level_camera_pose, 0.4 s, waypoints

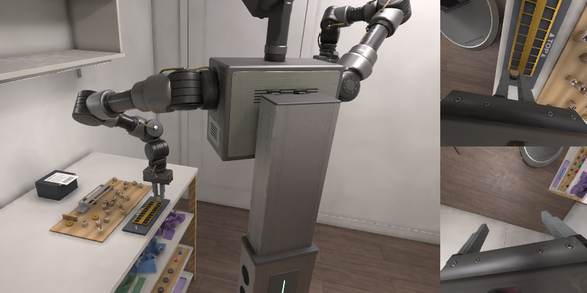R 482 251 1386, 0 100 0, -96 0 -30, 110. L -224 686 1059, 0 100 0, -97 1 24, 17. Base. Camera 742, 2 39 92, 100 -4 0
R620563596500600500404500470110 L444672515500600500403501524017 B500500500

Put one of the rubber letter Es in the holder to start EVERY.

R621563597 L444674515500600500403500524014
